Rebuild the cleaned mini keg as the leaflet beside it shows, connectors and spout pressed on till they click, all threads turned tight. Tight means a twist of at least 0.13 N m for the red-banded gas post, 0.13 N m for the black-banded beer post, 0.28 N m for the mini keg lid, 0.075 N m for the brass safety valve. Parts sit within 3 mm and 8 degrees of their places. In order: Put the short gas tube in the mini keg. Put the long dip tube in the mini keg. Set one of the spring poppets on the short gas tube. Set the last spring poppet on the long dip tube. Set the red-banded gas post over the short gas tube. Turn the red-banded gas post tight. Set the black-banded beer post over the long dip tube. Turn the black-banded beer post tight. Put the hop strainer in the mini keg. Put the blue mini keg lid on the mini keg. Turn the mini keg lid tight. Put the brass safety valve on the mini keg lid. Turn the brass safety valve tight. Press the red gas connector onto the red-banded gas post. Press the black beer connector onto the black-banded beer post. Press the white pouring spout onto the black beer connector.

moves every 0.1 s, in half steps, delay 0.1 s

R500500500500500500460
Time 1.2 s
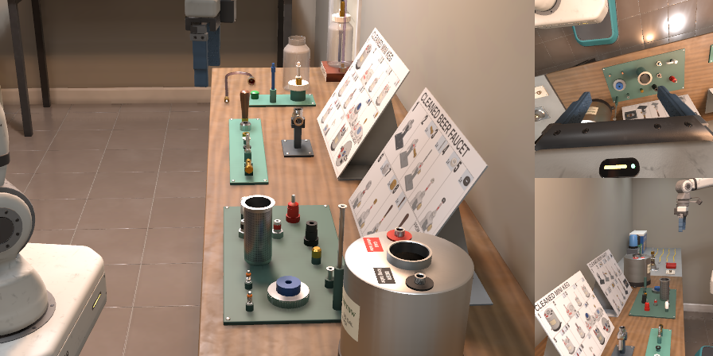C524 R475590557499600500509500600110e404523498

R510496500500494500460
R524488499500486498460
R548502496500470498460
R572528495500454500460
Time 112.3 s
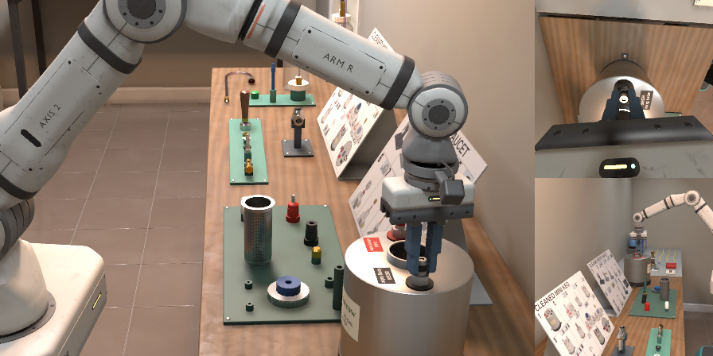C524 R552636483500600500401500486014e465546490

R500500500500604498500
R500500500500606498500
R500500500502606498500
R500498500502604498500
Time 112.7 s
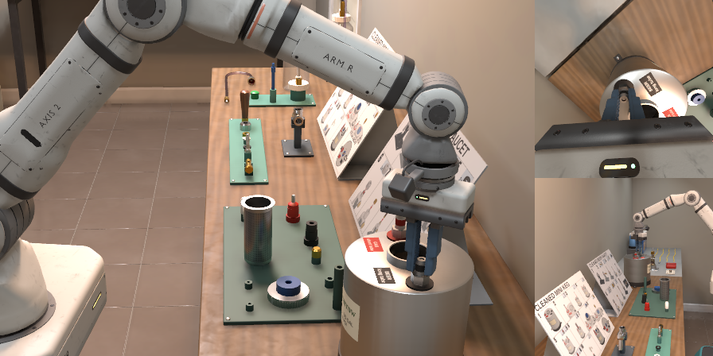C524 R552636483500600500417500556014e465546490

R500498500502604498500
R500498500500604500500
R500498500502606500500
R500498500502606498500
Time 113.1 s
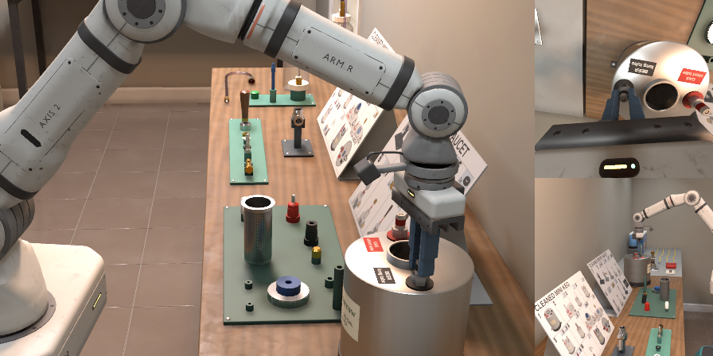C524 R552636483500600500478500597014e465546490

R500498500500604498500
R500498500500604500500
R500498500502604500500
R500498500502606498500
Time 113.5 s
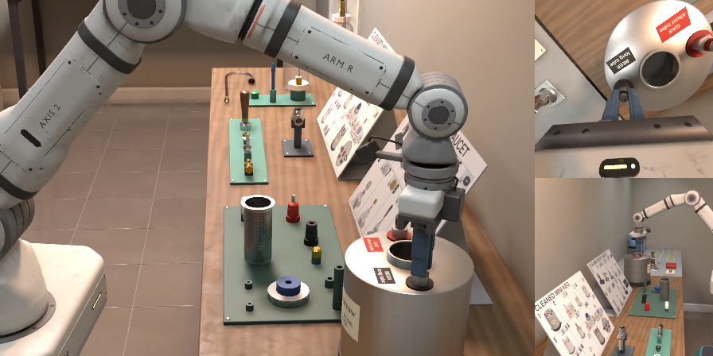C524 R552636483500600500551500586014e465546490

R500500500502606498500
R500500502502604498500
R500500502502604500500
R500500502502604500500
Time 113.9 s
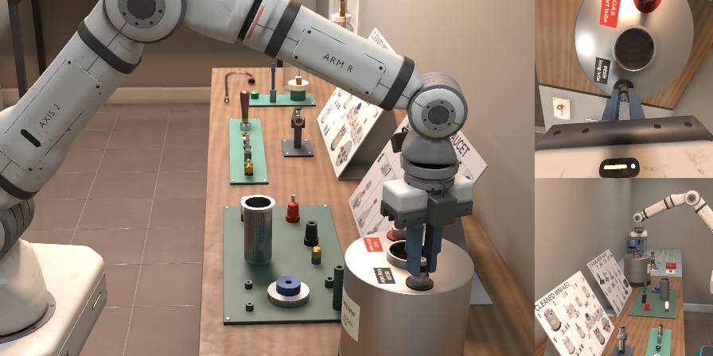C524 R552636483500600500596500527014e465546490

R500498502502604498500
R500498502500594498500
R500498500500578498500
R500498500500560498500
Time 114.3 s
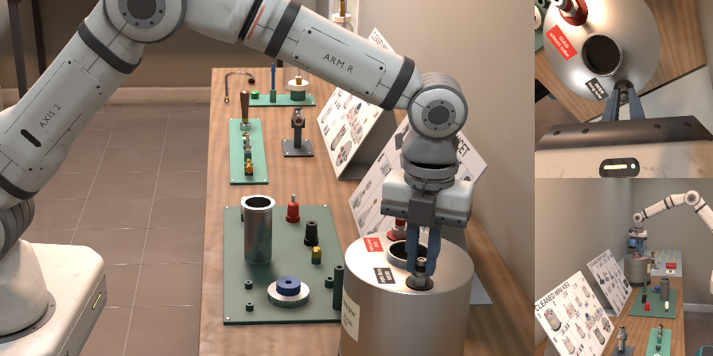C524 R552636483500600500590500457014e465546490

R500498500500544500500
R500498500500526500500
hold
hold
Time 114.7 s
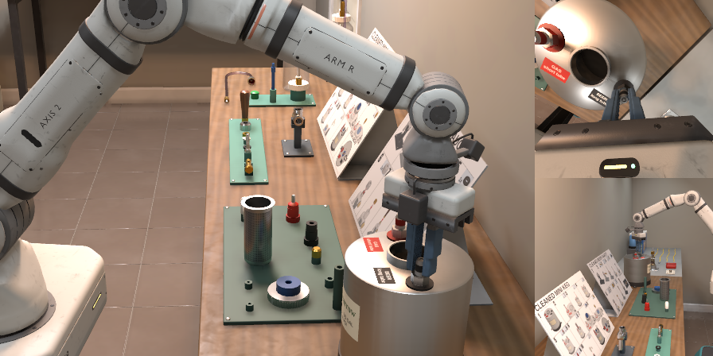C524 R552636483499600500572500430014e465546490

hold
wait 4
R498498500500520498500
R498498500500536498500
R498498500500538500500
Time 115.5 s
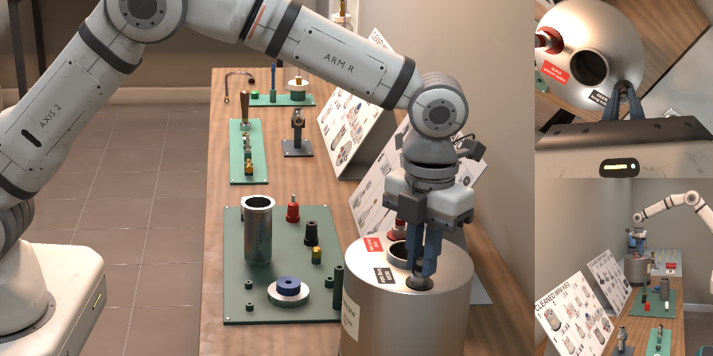C524 R552636483500600500568500426014e465546490

R500498500500532500500
hold
hold
R498498500500502500500
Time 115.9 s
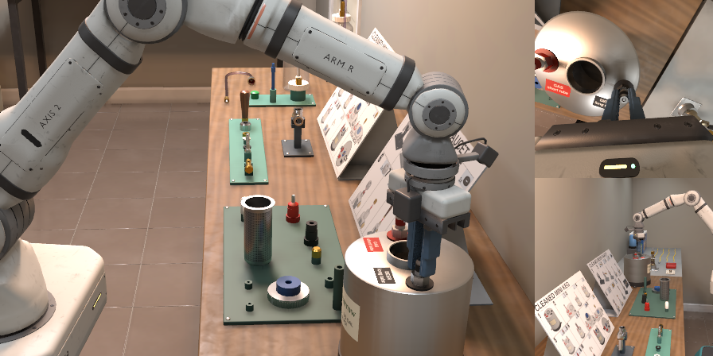C524 R552636483500600500551500414014e465546490

hold
hold
R498498500500500500510
R498498500500500500509
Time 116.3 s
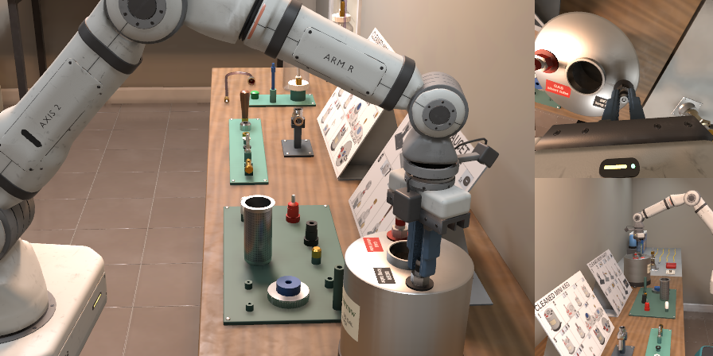C524 R552636483500600500550500413014e465546490

hold
hold
R500500500500494500500
R500500500500464500500
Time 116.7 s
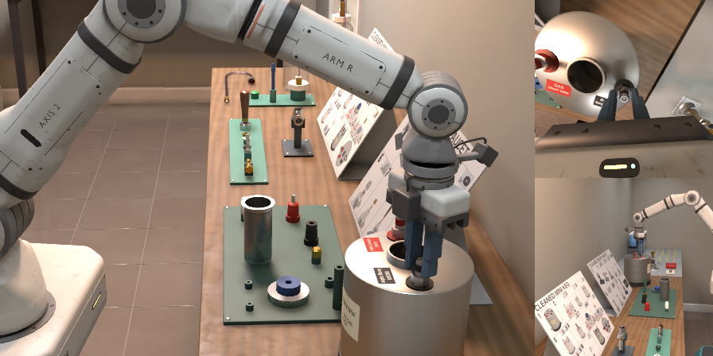C524 R552635483500600500550500413023e465546490

R500498500500432500500
R500500500500414500500
R500500500500410500500
R500500500498410500500
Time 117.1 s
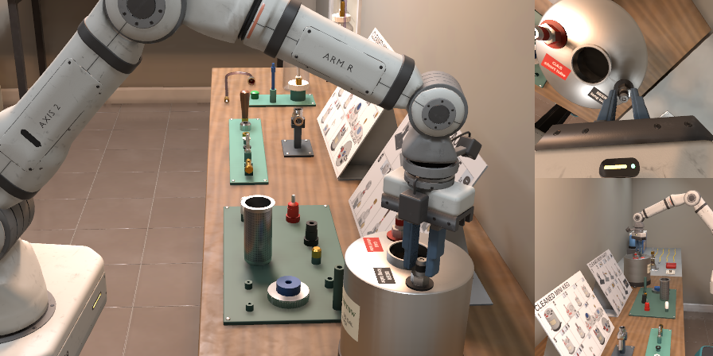C524 R552635483500600500580500441023e465546490

R500498500498410500500
R500498500500410500500
R500500500500416500500
R500500500500446500500
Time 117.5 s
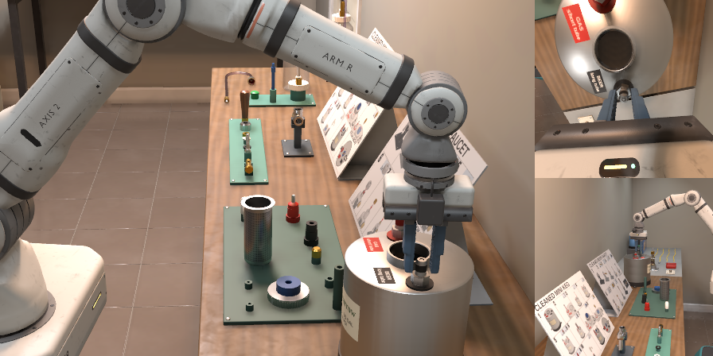C524 R552635483500600500600500502023e465546490

hold
R500498500500496500500
R500500498500500500477
hold
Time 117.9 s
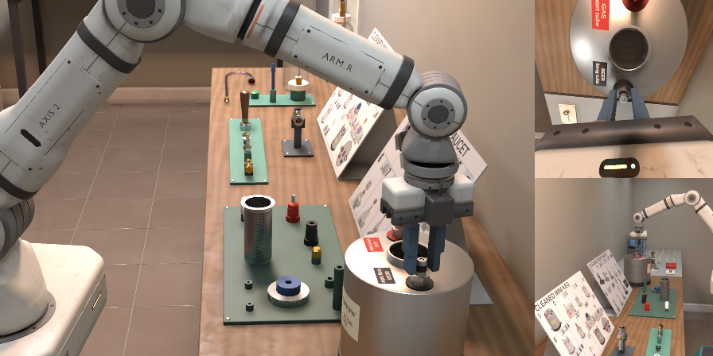C524 R552635483500600500597500526023e465546490

R498500500
hold
hold
hold
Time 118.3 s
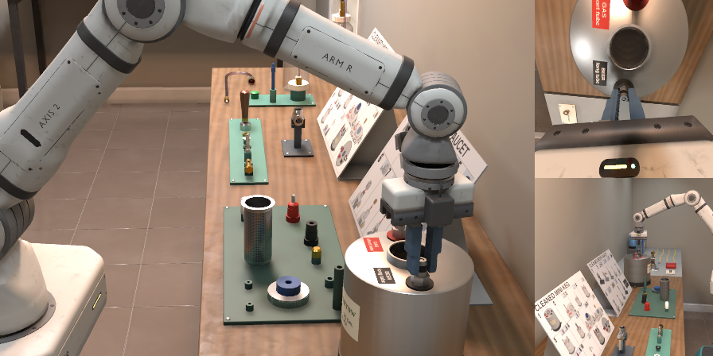C524 R552636483500600500597500526014e465546490

R500498502500506500500
R500500502500538500500
R500500502500574500500
R500500500502592498500
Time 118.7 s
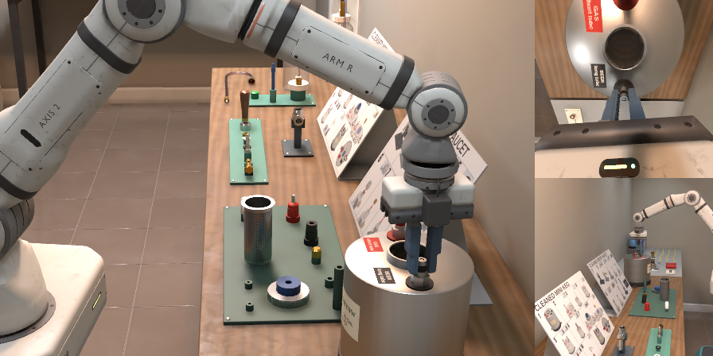C524 R552636483500600500600500509015e465546490

R500500498502592498500
R500500498502584500500
R500500500500574500500
R500500500500556500500
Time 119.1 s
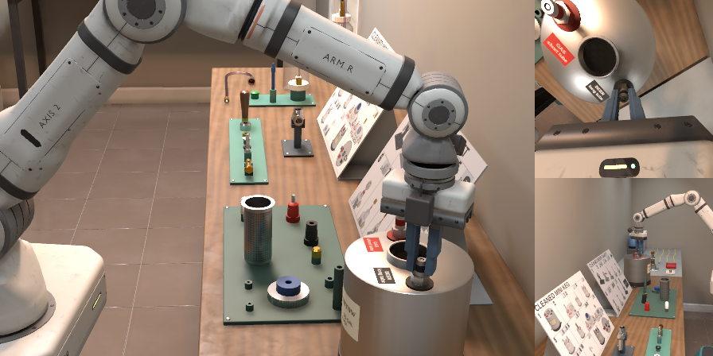C524 R552636483500600500586501449014e465546490

R500500500500540498500
R500500500500522498500
R500500500500510500500
hold
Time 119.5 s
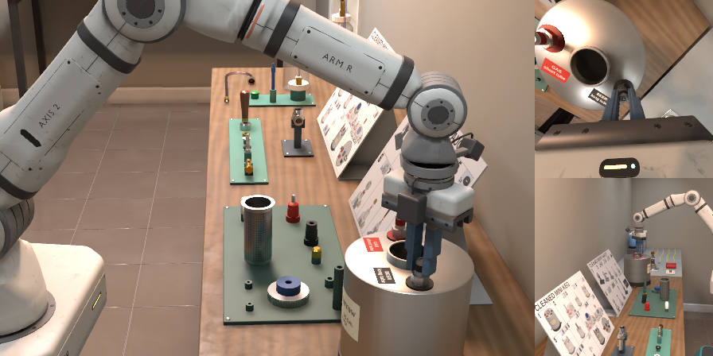C524 R552636483500600500571500430014e465546490

hold
R500498500500500500510
R500492500500500500509
R500470500
R498448502500500498540
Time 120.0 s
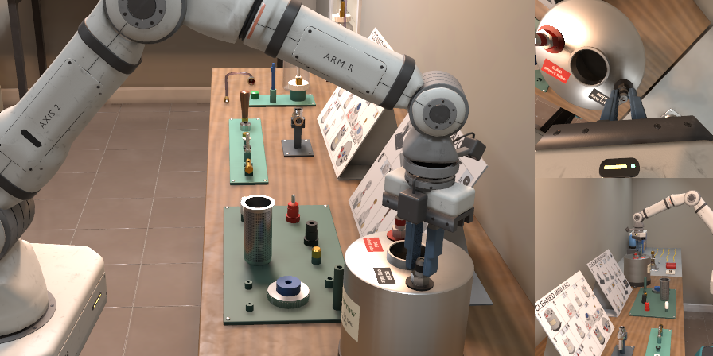C524 R552635483500600500571500429022e465546490

R494444510500500498540
R485454523500498500540
R468470551500494502540
R451486580500490502540
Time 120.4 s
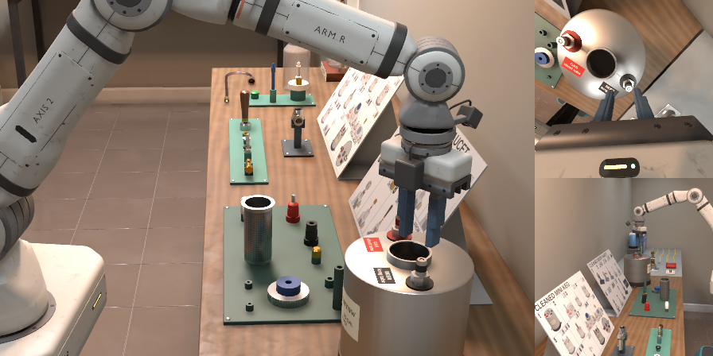C524 R550624486500600500572500430036e461543491

R440496598500488500540
R436504605500488500500
R436512605500488500500
R436516605500488500500
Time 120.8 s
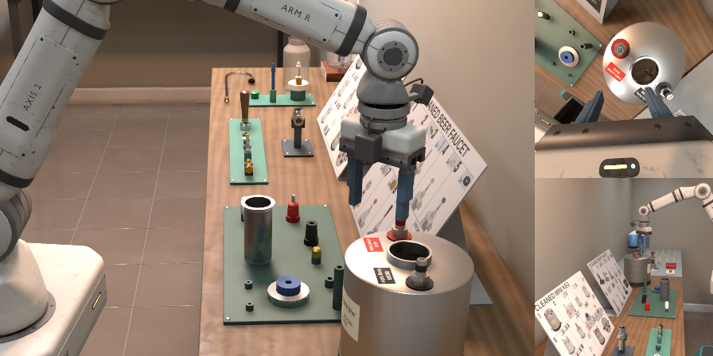C524 R537624506500600500577500436072e451536498

R436520605500488500500
R436520605502488500500
R438524605502490500500
R438524603500490502500
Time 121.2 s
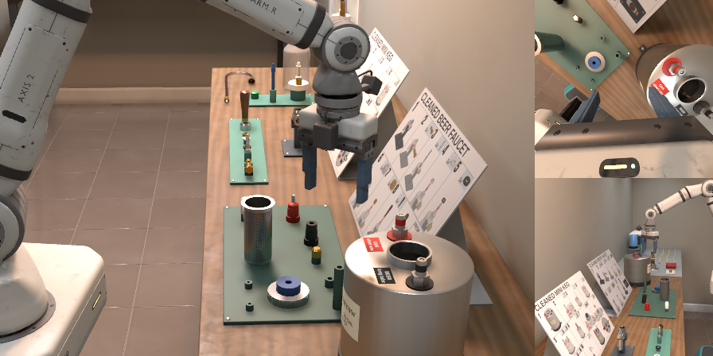C524 R524628528501600500582499443081e443532506

R438528603500488502500
R438530603502488500500
R438532603502488500500
R438534601502488500500
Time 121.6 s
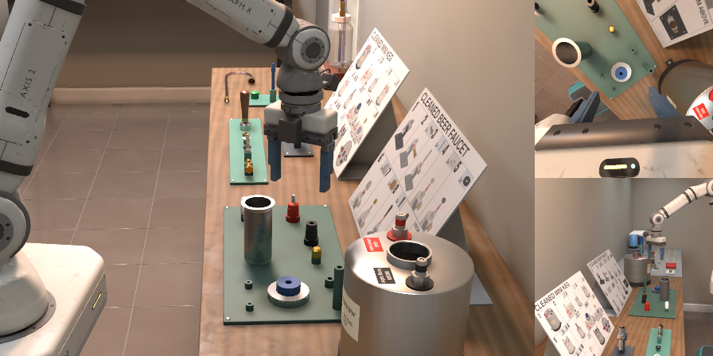C524 R511634550500600499587499450081e438531513

R440540600502490502500
R442544594500490502500
R453546580500490500500
R464544559502492500500
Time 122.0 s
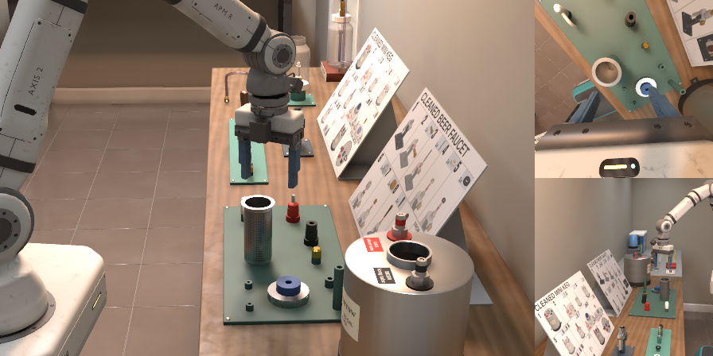C524 R498643570500600499590500457081e437533522

R479532533
R491520514
hold
R500502500
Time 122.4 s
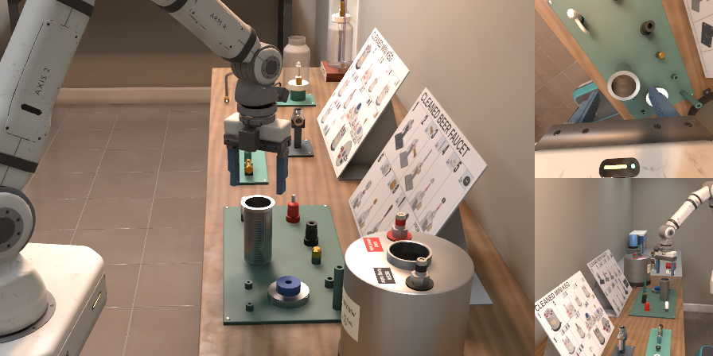C524 R494649576500600500591500459081e438535527

hold
hold
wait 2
R500516500
R500534502
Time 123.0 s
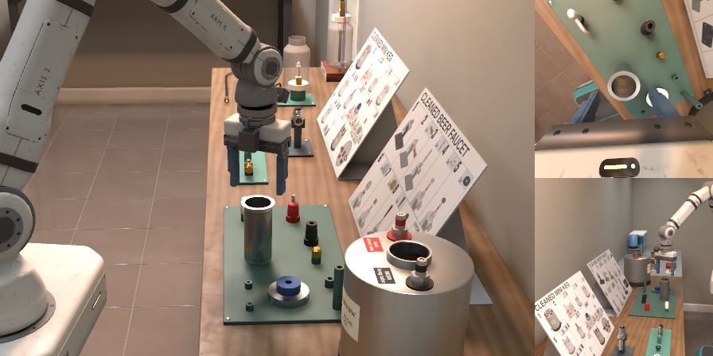C524 R495649576500600500591500459081e438535527

R500538502
R500530500
R498516498
hold
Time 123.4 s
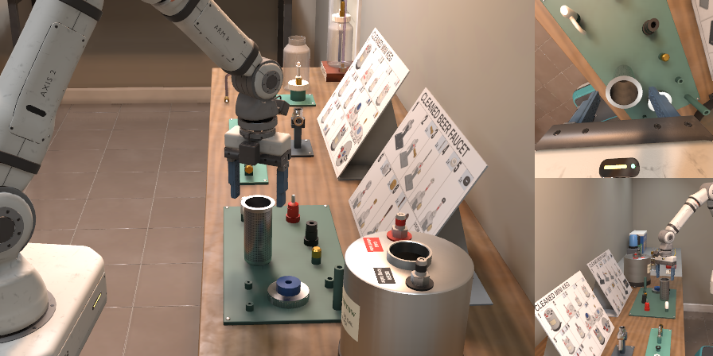C524 R495656577500600500591500459081e441537530

hold
R500500500500500500476
hold
hold
hold
